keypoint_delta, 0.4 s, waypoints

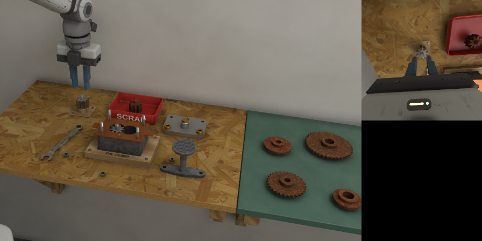R -252 593 1113, 0 100 0, 98 0 -18, 24. Camera 685, 3 53 85, 100 -6 0

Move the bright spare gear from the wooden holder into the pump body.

R501532499
